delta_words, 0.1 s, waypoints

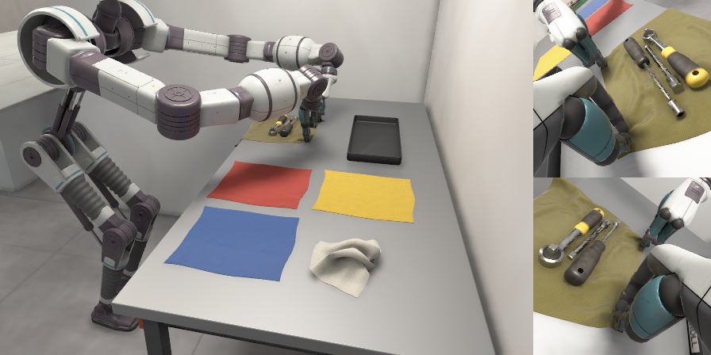R 145 556 1465, 0 100 -1, 27 1 96, 0, tips 22 48 151, 25 67 152, 9 55 80. L 207 556 1670, 1 100 1, 28 -1 96, 0, tips 23 -49 150, 25 -68 152, 9 -55 80. Base. Camera 1435, 0 44 90, 100 0 0

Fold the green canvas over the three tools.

R right 1 down 4 away 2 tipaway 0t501503499i500499500m500501499 L down 4 near 2 tipaway 0t501488496i502510497m500499499 B500500500
